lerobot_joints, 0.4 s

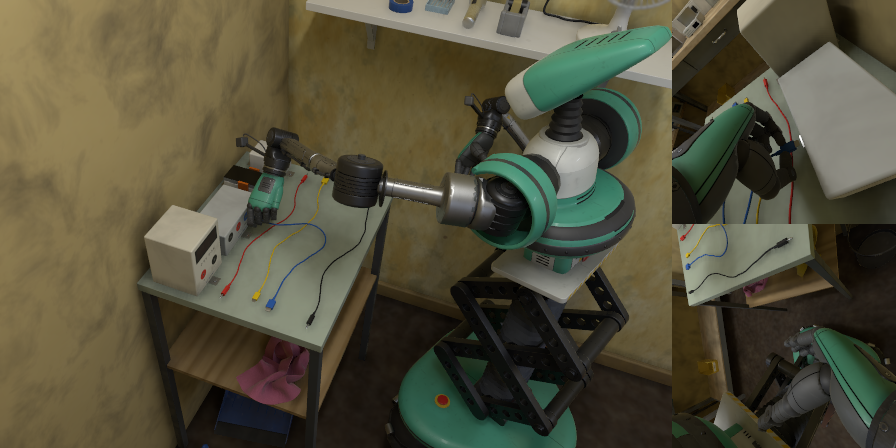R joints 12 20 -7 137 -99 112 -103, 259 -43 923, -72 64 -24, 55 32 -77, 96, tips 15 -12 123, 21 106 124, 4 106 125, -13 107 122, -28 104 102. L joints 107 41 -118 63 -102 97 -42, 582 426 839, 4 2 -100, 44 -90 -1, 2, tips 18 -34 106, 18 -58 108, 6 -44 65, -10 -42 57, -21 -41 52. Torso joints 200. Base. Camera -314 1150 1901, 48 -55 -68, -71 -70 6
{"right_j1.pos": 12.2, "right_j2.pos": 19.9, "right_j3.pos": -7.5, "right_j4.pos": 137.1, "right_j5.pos": -98.7, "right_j6.pos": 112.2, "right_j7.pos": -102.8, "right_grip.pos": 100, "right_thumb_x.pos": 15.0, "right_thumb_y.pos": -12.0, "right_thumb_z.pos": 123.1, "right_index_x.pos": 21.1, "right_index_y.pos": 105.7, "right_index_z.pos": 124.2, "right_middle_x.pos": 4.0, "right_middle_y.pos": 106.4, "right_middle_z.pos": 125.3, "right_ring_x.pos": -12.5, "right_ring_y.pos": 106.7, "right_ring_z.pos": 121.6, "right_little_x.pos": -28.1, "right_little_y.pos": 104.4, "right_little_z.pos": 102.2, "left_j1.pos": 106.7, "left_j2.pos": 40.9, "left_j3.pos": -117.5, "left_j4.pos": 62.9, "left_j5.pos": -101.9, "left_j6.pos": 97.5, "left_j7.pos": -42.0, "left_grip.pos": 2, "left_thumb_x.pos": 17.8, "left_thumb_y.pos": -33.8, "left_thumb_z.pos": 106.0, "left_index_x.pos": 18.4, "left_index_y.pos": -57.9, "left_index_z.pos": 107.7, "left_middle_x.pos": 6.4, "left_middle_y.pos": -44.2, "left_middle_z.pos": 64.6, "left_ring_x.pos": -10.2, "left_ring_y.pos": -42.2, "left_ring_z.pos": 57.4, "left_little_x.pos": -21.3, "left_little_y.pos": -41.0, "left_little_z.pos": 52.3, "t1.pos": 200.0, "forward.pos": 0.0, "left.pos": 0.0, "turn_left.pos": 0.0}

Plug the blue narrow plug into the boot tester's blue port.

{"right_j1.pos": 12.2, "right_j2.pos": 19.9, "right_j3.pos": -7.5, "right_j4.pos": 137.0, "right_j5.pos": -98.7, "right_j6.pos": 112.2, "right_j7.pos": -102.9, "right_grip.pos": 100, "right_thumb_x.pos": 14.9, "right_thumb_y.pos": -12.0, "right_thumb_z.pos": 123.1, "right_index_x.pos": 21.1, "right_index_y.pos": 105.6, "right_index_z.pos": 124.2, "right_middle_x.pos": 3.9, "right_middle_y.pos": 106.3, "right_middle_z.pos": 125.3, "right_ring_x.pos": -12.6, "right_ring_y.pos": 106.7, "right_ring_z.pos": 121.6, "right_little_x.pos": -28.2, "right_little_y.pos": 104.3, "right_little_z.pos": 102.2, "left_j1.pos": 105.9, "left_j2.pos": 39.0, "left_j3.pos": -117.3, "left_j4.pos": 58.7, "left_j5.pos": -102.0, "left_j6.pos": 96.7, "left_j7.pos": -44.0, "left_grip.pos": 0, "left_thumb_x.pos": 18.5, "left_thumb_y.pos": -36.6, "left_thumb_z.pos": 104.3, "left_index_x.pos": 19.3, "left_index_y.pos": -53.1, "left_index_z.pos": 104.9, "left_middle_x.pos": 6.3, "left_middle_y.pos": -44.5, "left_middle_z.pos": 65.3, "left_ring_x.pos": -10.5, "left_ring_y.pos": -42.6, "left_ring_z.pos": 57.1, "left_little_x.pos": -20.8, "left_little_y.pos": -40.9, "left_little_z.pos": 52.3, "t1.pos": 200.1, "forward.pos": 0.0, "left.pos": 0.0, "turn_left.pos": 0.0}
